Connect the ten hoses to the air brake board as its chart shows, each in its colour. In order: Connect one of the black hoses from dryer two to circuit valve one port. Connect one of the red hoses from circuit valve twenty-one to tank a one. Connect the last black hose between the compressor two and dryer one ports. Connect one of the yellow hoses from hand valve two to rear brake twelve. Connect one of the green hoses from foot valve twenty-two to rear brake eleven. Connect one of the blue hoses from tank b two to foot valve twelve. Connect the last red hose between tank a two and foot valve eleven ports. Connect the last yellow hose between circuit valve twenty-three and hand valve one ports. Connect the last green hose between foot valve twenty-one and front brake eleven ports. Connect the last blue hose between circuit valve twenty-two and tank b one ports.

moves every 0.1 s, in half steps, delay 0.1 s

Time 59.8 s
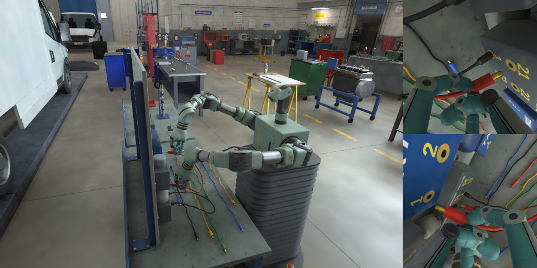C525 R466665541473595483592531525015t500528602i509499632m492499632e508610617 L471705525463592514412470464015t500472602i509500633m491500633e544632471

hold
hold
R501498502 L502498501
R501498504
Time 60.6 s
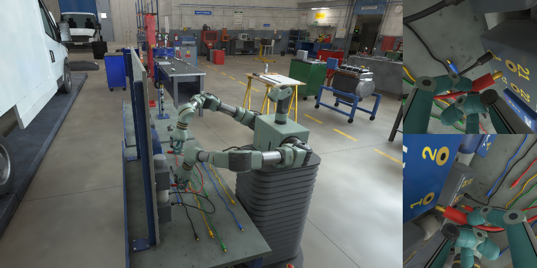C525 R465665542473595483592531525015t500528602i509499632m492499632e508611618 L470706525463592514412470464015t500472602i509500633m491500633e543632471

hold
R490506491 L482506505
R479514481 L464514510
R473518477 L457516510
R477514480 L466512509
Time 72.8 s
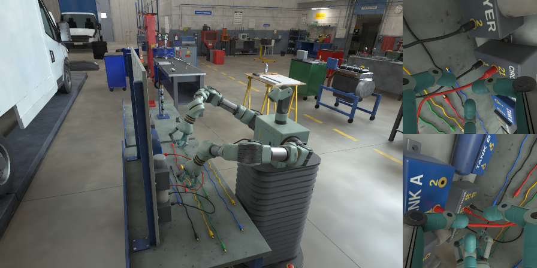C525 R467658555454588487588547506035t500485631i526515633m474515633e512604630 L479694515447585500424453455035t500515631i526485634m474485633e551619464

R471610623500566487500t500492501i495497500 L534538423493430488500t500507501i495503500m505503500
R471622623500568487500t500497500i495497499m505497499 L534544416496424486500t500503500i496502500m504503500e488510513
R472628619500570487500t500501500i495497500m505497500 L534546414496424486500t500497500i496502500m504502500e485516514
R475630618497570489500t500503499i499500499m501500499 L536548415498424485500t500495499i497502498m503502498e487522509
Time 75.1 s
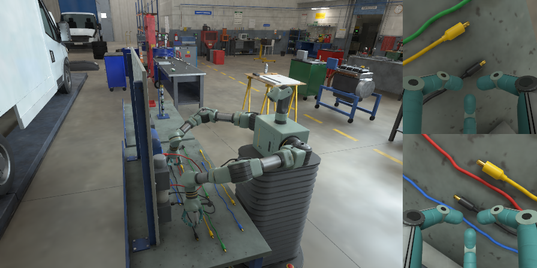C525 R452732623487596523527526407023t500481633i517510632m483510632e509648654 L496732478511593466527464411022t500519633i516490632m484491633e544643468

hold
hold
Lt500487506
Lt500478500
Lt500472488
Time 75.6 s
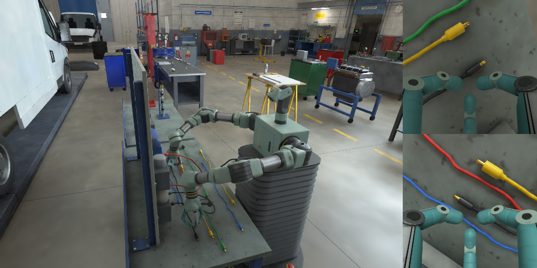C525 R452731623487596523527526407023t500481633i517510632m483510632e509648653 L496732478511593466527464411020t500516635i516490632m484491633e544643468

Lt500469473
Lt500474471
Lt500484480
hold
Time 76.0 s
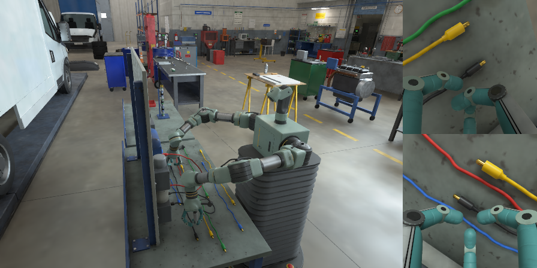C525 R452731623487596523527526407023t500481633i517510632m483510632e509648653 L496732478511593466527464411024t500478612i516490632m484491633e544643468

hold
hold
Rt500513505
Rt500522500
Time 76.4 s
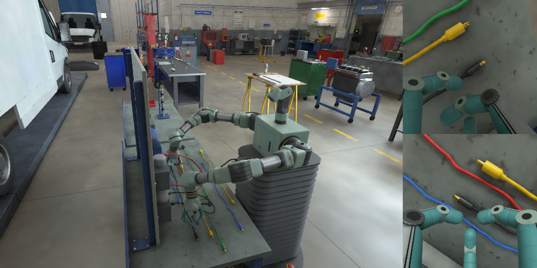C525 R452731623487596523527526407023t500481633i517510632m483510632e509648653 L496732478511593466527464411029t500471603i516490632m484491633e544643468

Rt500528488
Rt500530473
Rt500526471
hold
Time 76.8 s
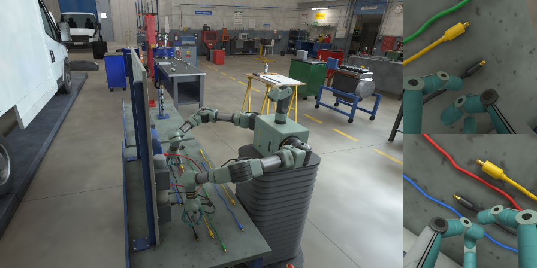C525 R452731623487596523527526407021t500517617i517510632m483510632e509648653 L496732478511593466527464411028t500472603i516490632m484491633e544643468

hold
hold
hold
R499510502499500502500 L503512497
R498526506 L504526495
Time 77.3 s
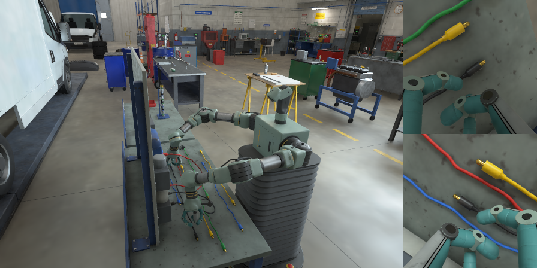C525 R452731623487596523527526407029t500528603i517510632m483510632e509648653 L496732478511593466527464411029t500471603i516490632m484491633e544643468

R497546510 L504544493499500502500
R497554510 L505554491
R498548508 L504548493
R501534504 L506536495
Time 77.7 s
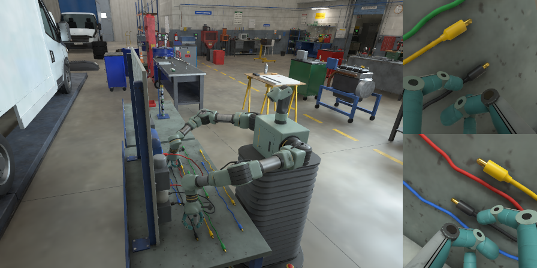C525 R451738624486596523527526407029t500528603i517510632m483510632e509652653 L496737477511593466528464411029t500471603i516490632m484491633e544647468

R502518501 L502518499
L504508499
hold
hold
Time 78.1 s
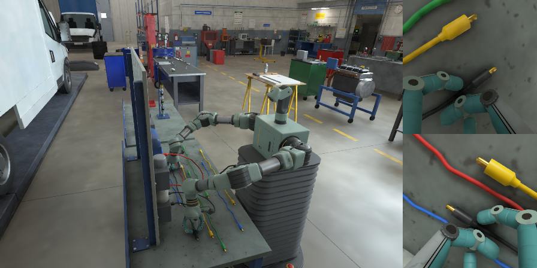C525 R451743625486596523527526407029t500528603i517510632m483510632e509655652 L496742477511593466527464411029t500471603i516490632m484491633e544651468

L502498499502498501500
hold
hold
Ri488493503m512493503
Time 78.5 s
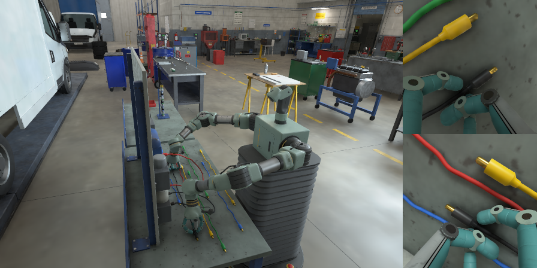C525 R451743625486596523527526407029t500528603i517510632m483510632e509655652 L496743477511594466528465411029t500471603i516490632m484491633e544651468

Ri485491496m515491496
Ri484490493m516490493
Ri482490486m518490486
Ri481493484m519493485
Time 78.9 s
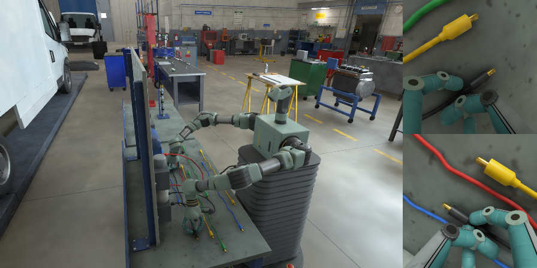C525 R451743625486596523527526407016t500528603i510501634m491501633e509655652 L496743477511594466528465411029t500472603i516490632m484491633e544651468

Ri481496486m519496486
Rm518499487
Ri481499487
hold
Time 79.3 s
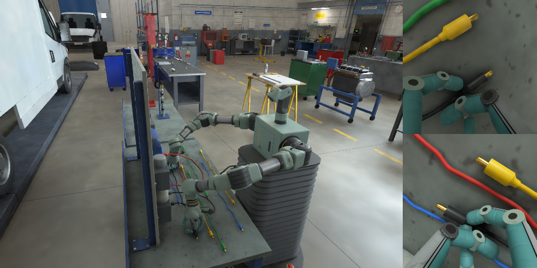C525 R451743625486596522527526407015t500528603i509498632m491498632e509655652 L496743477511594466528465411029t500471603i516490632m484491633e544651468

hold
Li488507502m512507502
Li485509496m515509495
Li484510493m516509493
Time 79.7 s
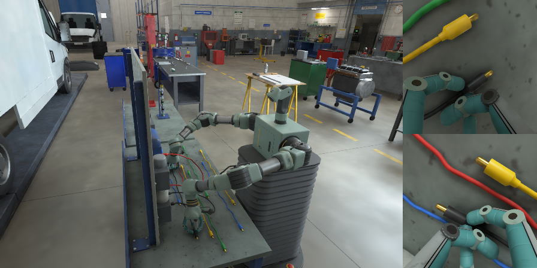C525 R451743625486596522527526407015t500528603i509498632m491498632e509655652 L496743477511594466528465411021t500472603i512493634m488493635e544651468

Li482510486m519510486
Li481508485m520507485
Li481505486
Lm519503486
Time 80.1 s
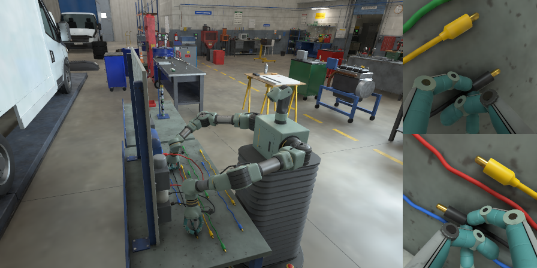C525 R451743624486596522527525407015t500528603i509499632m491499632e509655652 L496743477511594466528465411016t500471603i510500633m491501633e544651468

hold
hold
R502486501 L503486497
R504472499 L504472499
R511446499 L510448503
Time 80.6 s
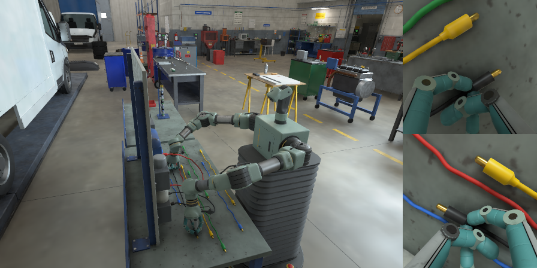C525 R451742624486596522527525407015t500528603i509499632m491499632e509655652 L496742477511594466528465411016t500471603i509500633m491501633e544651468

R523426501 L520428508
R552416509 L549420519
R586422520 L583424529
R622440533500502500500 L620442539
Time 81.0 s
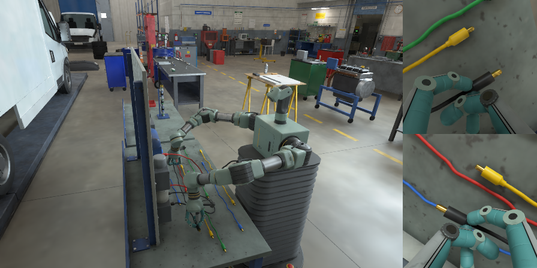C525 R455732625486596522527526407015t500528603i509499632m491499632e510649656 L500732479510594466528465411015t500471603i509501633m491501633e545644465

R647456540e563466596 L647456547e524470468
R662466545 L660466551e536464457
R665468542500500500500 L663470549500502500500
R649460526500496500500 L645472538500506500500
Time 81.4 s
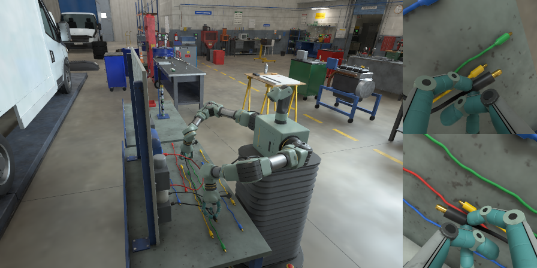C525 R477724631485596522526526407015t500528603i509499632m491499632e520643672 L522724487510593466528465411015t500471603i509501633m491501633e551635458

R626448505499488502500 L616474523499512502500
R584428465501476504500 L566476501501524504500
R547412427500466506500 L520478481500534506500
R516400392498456508500e458444452 L480482469502544509500
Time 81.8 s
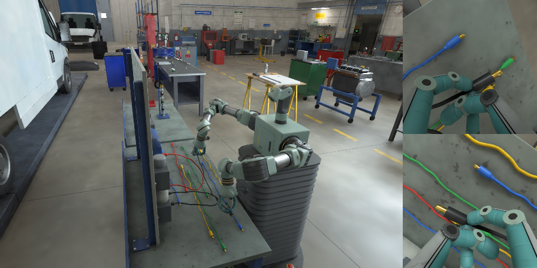C525 R496716631482596521532526409015t500528603i509499632m491499632e530641683 L539721490505594465522465409015t500472603i509501633m491501633e556632453

R503396373497452510500e446434431 L458484466502548509500
R498394363495448511500 L446486471501552511500
R498394361495448511500 L442486478501552511500
R498394361493448510500 L440488486503552511500
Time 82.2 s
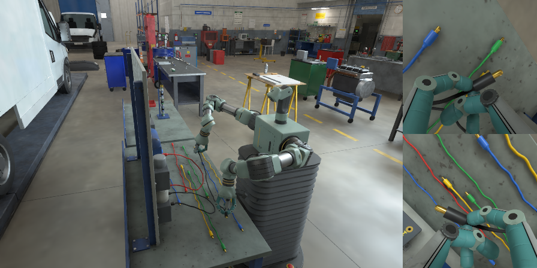C525 R496700611472595513554527420015t500528603i509499632m491499632e523631674 L532718485491594466498466406015t500471603i509501633m491501633e560627450

R496396361493450508500 L438490490503550511500
R495398358491452508500 L435492493505550512500e517496486
R494402356491452508500 L432494496505550510500e514498488
R492408353489452507500e474448406 L432494498507550511500e515502486
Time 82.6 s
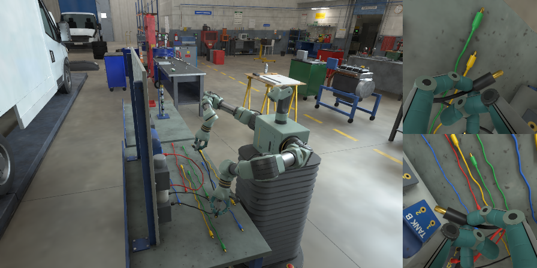C525 R495683588465594501573527437015t500528603i509499632m491499632e516621660 L521717484477593472474467409015t500471603i509501633m491501632e563626447

R491416351489450507500 L435494501507552511500
R488430346489450507500 L437494502507552511500
R487442342489448507500 L439494502508554509500
R485456337488448505500 L441494501510554509500
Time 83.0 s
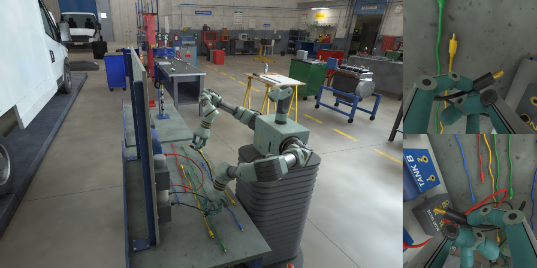C525 R493671564464592486586528458015t500528603i509499632m491499632e512613644 L510717484466593484451468419015t500471603i509501632m491501632e566626445

R482468333486448504500 L444492500510554507500
R478480332486448504500 L446492500510552507500
R476488332486448504500 L446490500510552507500e506508494
R471496334487450502500 L443492502511550505500e496512501
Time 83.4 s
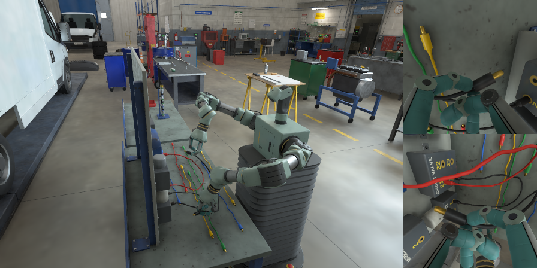C525 R490666536468590470595528483015t500528603i509499632m491499632e508613627 L500716484460592501430470435015t500471603i509501632m491501632e569628441

R468502336487452502500 L441492503511548505500e488514507
R462506342487456500500 L436494506509542505500
R458510356489462501500 L434494509507536504500
R461510386492474500500 L443496510505528504500
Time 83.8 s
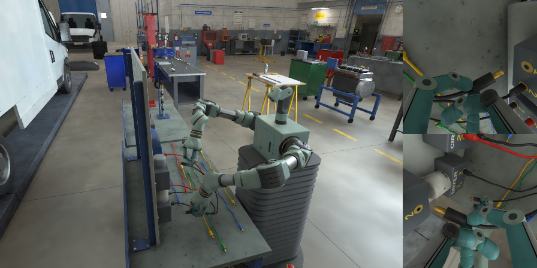C525 R485666509478588457596527506015t500528603i509499632m491499632e506619607 L490715485460590516416471454015t500472603i509501632m491501632e568630442

R468508419494484500500 L455496511504518501500
R482504457496492501500 L474498509
L489496509502504501500
hold
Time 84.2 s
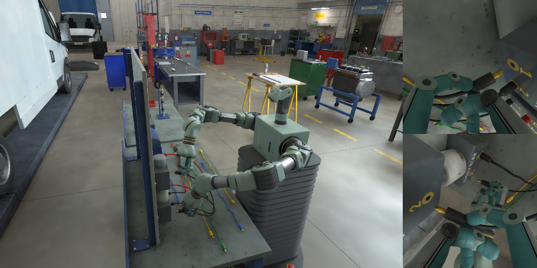C525 R480668495483586453595527515015t500528603i509499632m491499632e507624592 L483716486462590523412472462015t500471603i509501632m491501632e564633444

L501496502499500502500
hold
hold
hold
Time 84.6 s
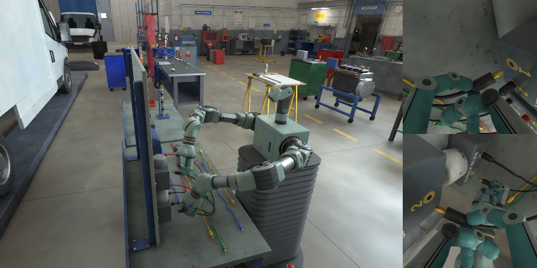C525 R480668495483586452595528515015t500528603i509499632m491499632e507625591 L482715486461589523412471462015t500471603i509501632m491501632e564634444

hold
R501496504
R500496506
R500496508
hold
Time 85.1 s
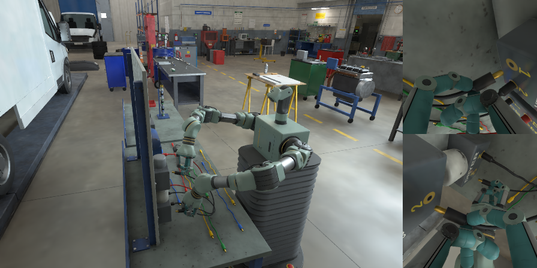C525 R480668495482586452595528515015t500528603i509499632m491499632e507625591 L482715486461589523412471462015t500471603i509501632m491501632e564634444

R503498505 L501496504
hold
hold
hold
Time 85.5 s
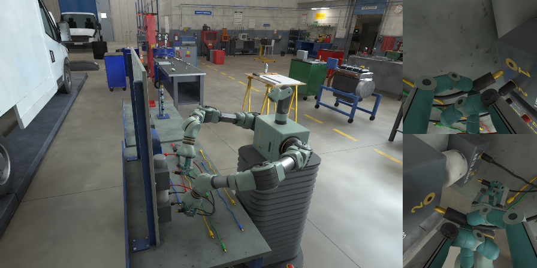C525 R480668495482586452595528515015t500528603i509499632m491499632e507625592 L482715486461589523412471462015t500471603i509501632m491501632e564634445

R490508491 L483504507
R480516477 L465512510
R475518473 L459514513
R478514477 L465512510
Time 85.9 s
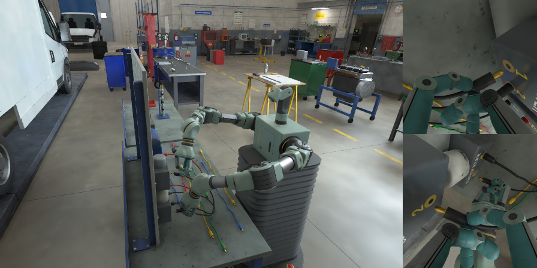C525 R478669493483586452595528515015t500528603i509499632m491499632e507626590 L479717487461589523412471462015t500472603i509501632m491501632e562635446

R483506487 L477504506
R489498495 L487500502
hold
hold
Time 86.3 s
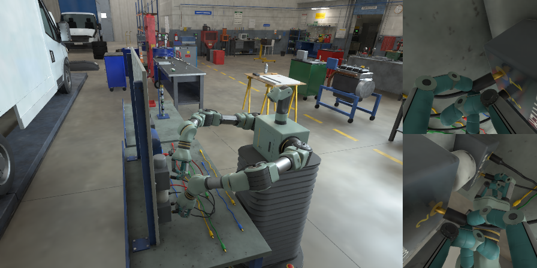C525 R475671490483586452595528515015t500528603i509499632m491499632e508627585 L475718488461589523412472462015t500471603i509501632m491501632e558637449

hold
hold
R498492506498504508500 L500490500498498508500
R500484508495508515500 L501484496495494515500
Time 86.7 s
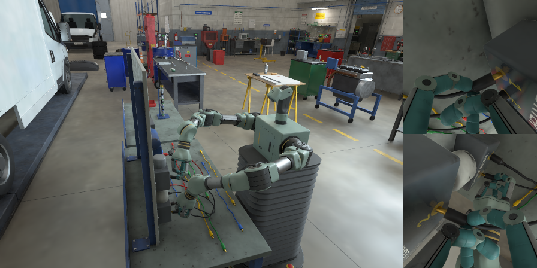C525 R474671490483586452595528515015t500528603i509499632m491499632e509628585 L475718488461589523412471462015t500472603i509501632m491501632e558638449

R496474513492512525500 L500478492491490524500
R490470514491514531500 L499474489491488531500
R478474512490512526500 L487476488492490527500e512502487
R465482506492510519500 L473478486494494521500
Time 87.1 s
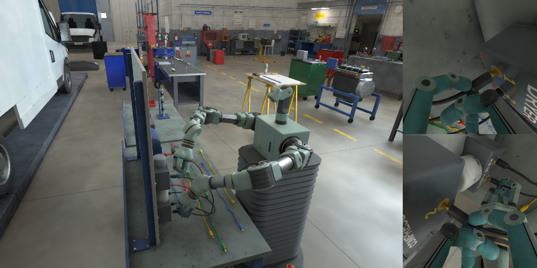C525 R474668491469582451591540509016t500528603i509502634m491502634e508625589 L475716486450585517418460459016t500471603i509499634m491499634e560635447

R453488503 L458486485497496511500
R446494500498504506500i481492485m518493485 L453490482m519506485
R449496501m518491485 L457488485i481508485
R451494504i481490485m519490485 L461486484i481510485
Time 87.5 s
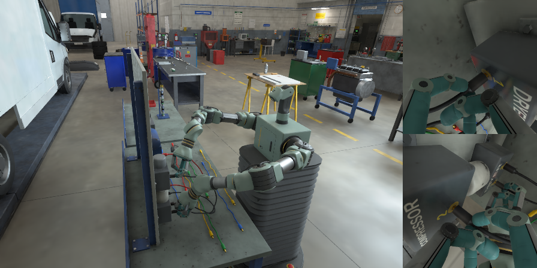C525 R471667491464579450590544506020t500528603i509508635m490508635e508625589 L472715485445582514421455458019t500471603i510493635m490493635e561637447

R455492505i481488484 L465484485
R458492506 L471490487
L472488487
hold
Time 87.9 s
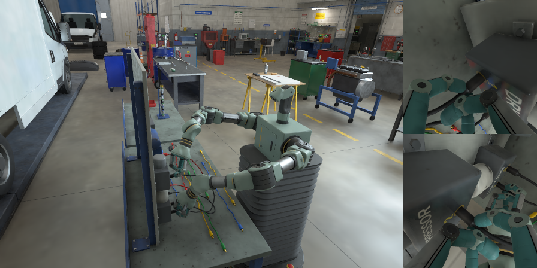C525 R469666491465579450590544506023t500528603i509511636m489511636e508626588 L471714484445582515421455458021t500472603i510490635m490490635e560637448

L474490488
hold
hold
hold
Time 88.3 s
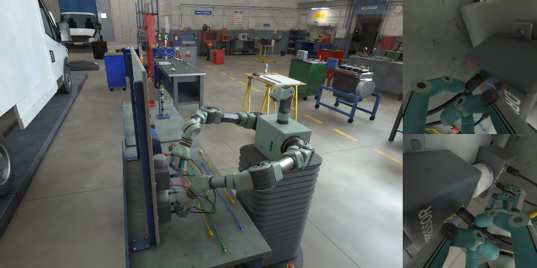C525 R469666491465579450590544506023t500528603i509511636m489511636e508626588 L471714484445582515421455458022t500471603i510490635m490489635e560637448

hold
hold
hold
hold
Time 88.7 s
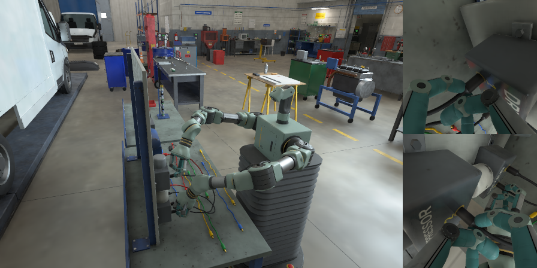C525 R469666491465579450590544506023t500528603i509511636m489511636e508626588 L471714484445582515421455458022t500472603i510489635m490489635e560637448

R478500504 L483496495
R491502503 L494500500
R503504503 L506506506
R516506503 L517508512
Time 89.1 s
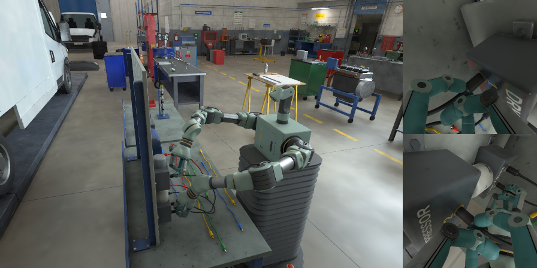C525 R469666491464579450589545506021t500528603i509509636m489509636e508626588 L471714484445582514422454458020t500471603i510492635m490492635e560637448

R517504505 L519506512
R515502507 L518504510
R512498508 L515500507
R508496507
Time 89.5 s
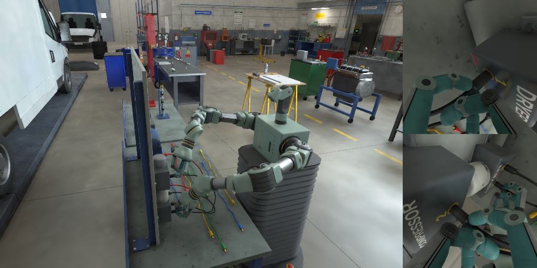C525 R471667491463578450589545505016t500528603i509501634m489501634e507625590 L473716485444582514422454458016t500471603i510501633m491501632e561637446

hold
hold
hold
hold
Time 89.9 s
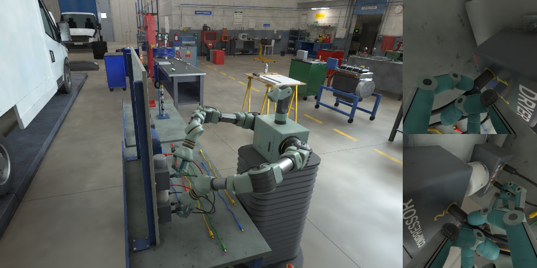C525 R471668492463578450589545505016t500528603i509500633m490501634e507624590 L473716486444581514422453458016t500472603i509502633m490503632e562637445

hold
hold
hold
hold
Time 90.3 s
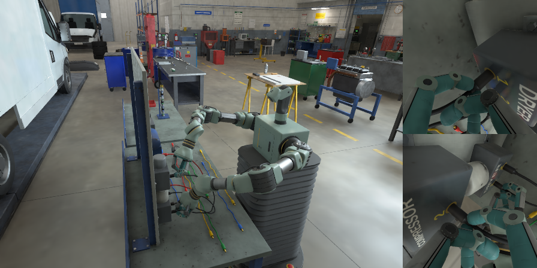C525 R472667492463578450589545505016t500528603i509500633m490501634e507624591 L473716486444582514422453458016t500471603i509503633m490503633e562637445

hold
Li485501491m516501490
Li518489506m482489506
Li521483511m478482511
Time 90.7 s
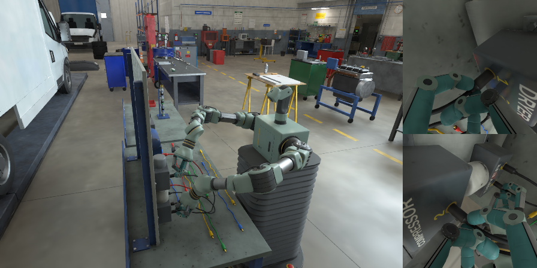C525 R472667491463578450589545505016t500528603i509499633m490500634e507624591 L473716485444582514422453458016t500472603i509503633m490503633e562637445

Li522480511m478480511
Li508491507m493491507
Li495501504m506501504
Li490505502m510505502
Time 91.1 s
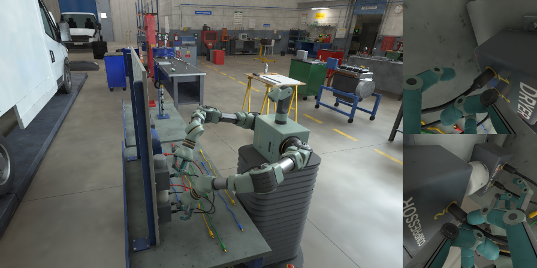C525 R472667491463578450589545505016t500528603i509499633m490500633e507624590 L474716485444581514422453458048t500471603i529485645m470484645e563637445

Li491504501m509504501
Li494502500m506502500
hold
hold
